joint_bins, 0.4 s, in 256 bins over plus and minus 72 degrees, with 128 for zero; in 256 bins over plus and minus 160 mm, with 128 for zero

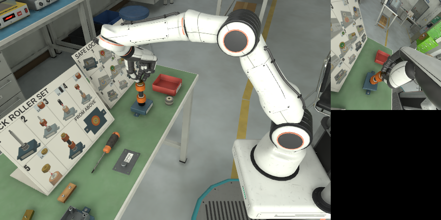R joints 23 32 77 -67 100 82, 575 -360 997, 1 -1 -100, -60 -80 0, 5, tips 21 56 173, 33 80 175, 8 85 177, -14 61 80, -31 59 72. Torso joints 482. Camera 462 539 1654, 0 -73 -69, -100 0 0

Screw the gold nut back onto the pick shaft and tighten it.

128 131 123 127 136 129 0 126 128 128 128 129 128 128 129 129 128 128 128 128 128 128 128
